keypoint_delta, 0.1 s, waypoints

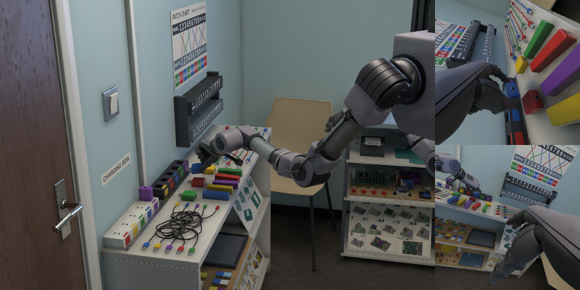R 442 632 1834, -38 91 -15, -83 -26 49, 96, tips 15 -12 123, 26 105 124, 5 106 125, -16 106 122, -40 102 103. L -80 714 1758, -62 77 16, -7 15 -99, 9, tips 21 -38 125, 24 -89 125, 5 -34 76, -11 -33 67, -26 -32 61. Base. Camera 785, -1 34 94, 100 3 0

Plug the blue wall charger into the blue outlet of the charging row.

R500500500t500500500i500500500r500500500 L467466461533520507525520489t504476490i498525497m500500500r500500500l500500501 B500500500
